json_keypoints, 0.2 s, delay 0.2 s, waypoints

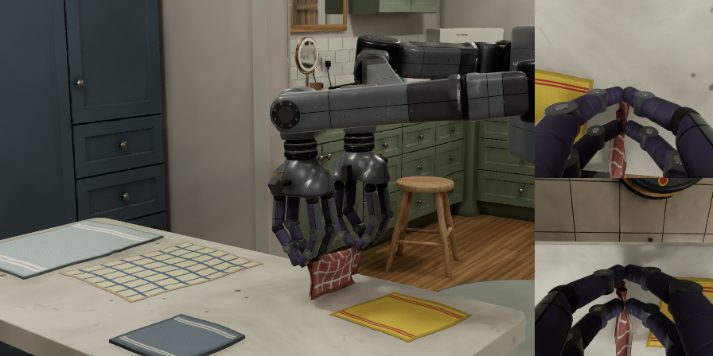R 541 221 831, -3 3 -100, -73 68 4, 0, tips 22 -6 178, 22 8 178, -22 10 177, -22 -9 177. L 670 343 841, -4 3 -100, 73 -68 -5, 0, tips 22 6 177, 22 -8 178, -22 -10 177, -22 9 177. Camera 859 1750 1256, -8 -98 -19, -100 9 -1
{"right": {"points": [544.4, 216.8, 951.0, 547.9, 213.8, 830.7, 533.2, 227.4, 831.6], "thumb": [22.2, -5.8, 177.5], "index": [22.1, 8.5, 177.7], "middle": [-22.1, 9.7, 177.1], "ring": [-22.1, -9.5, 176.9]}, "left": {"points": [674.4, 339.5, 960.5, 677.0, 335.7, 840.2, 662.5, 349.3, 841.1], "thumb": [22.1, 5.9, 177.4], "index": [22.1, -8.4, 177.8], "middle": [-22.1, -10.5, 176.6], "ring": [-22.1, 8.8, 177.0]}}

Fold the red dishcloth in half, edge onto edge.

{"right": {"points": [557.7, 205.1, 936.3, 555.6, 206.4, 815.9, 541.0, 219.9, 818.0], "thumb": [22.2, 2.5, 174.1], "index": [22.1, -3.3, 173.0], "middle": [-22.1, -0.4, 172.7], "ring": [-22.1, 0.1, 172.7]}, "left": {"points": [685.0, 326.6, 945.8, 683.6, 329.1, 825.4, 669.1, 342.6, 827.5], "thumb": [22.1, -2.6, 173.7], "index": [22.1, 3.4, 173.1], "middle": [-22.1, -2.2, 173.4], "ring": [-22.1, -0.5, 172.8]}}
